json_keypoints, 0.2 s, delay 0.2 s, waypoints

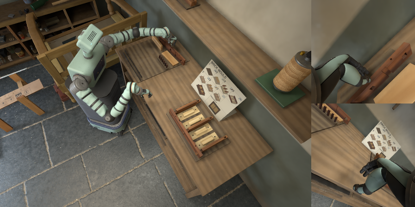R 535 -79 144, 0 -1 -100, 85 52 0, 34, tips 12 16 104, 18 63 105, 3 63 105. L 600 540 153, 0 0 -100, -66 -76 0, 9, tips 12 -28 105, 18 -47 107, 4 -51 105. Base. Camera 838 -798 1388, -15 47 -87, 96 29 0
{"right": {"points": [534.6, -78.4, 263.9, 512.1, -93.2, 143.9, 558.2, -64.9, 143.9], "thumb": [12.4, 16.0, 104.3], "index": [18.0, 62.8, 105.3], "middle": [3.0, 62.5, 105.3]}, "left": {"points": [599.7, 539.6, 272.6, 590.6, 528.7, 152.6, 609.6, 550.5, 152.6], "thumb": [12.4, -27.7, 104.8], "index": [18.0, -47.3, 106.9], "middle": [3.6, -51.2, 105.4]}, "base": [0.0, 0.0, 0.000]}

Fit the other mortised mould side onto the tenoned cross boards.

{"right": {"points": [534.3, -78.8, 263.4, 511.8, -93.7, 143.4, 557.9, -65.4, 143.5], "thumb": [12.9, 16.5, 104.4], "index": [18.5, 62.6, 105.1], "middle": [3.1, 62.6, 105.3]}, "left": {"points": [580.0, 585.7, 237.6, 561.7, 564.9, 117.5, 599.5, 606.9, 117.7], "thumb": [12.5, -15.1, 104.3], "index": [17.3, -63.8, 104.9], "middle": [3.6, -63.4, 105.0]}}
